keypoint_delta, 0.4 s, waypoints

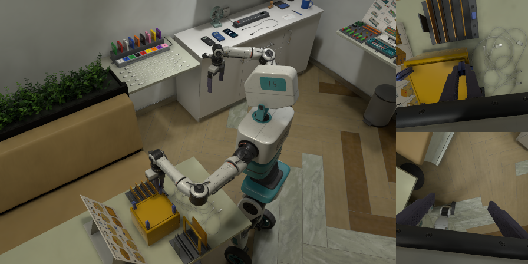R 137 1514 1861, 0 100 0, 55 0 84, 128. L -179 1682 1188, 0 100 0, 81 0 58, 15. Base. Camera 1906, 1 72 69, 100 -2 0

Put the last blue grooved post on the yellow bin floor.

R500500500 L500512500486499492510499509 B500500500
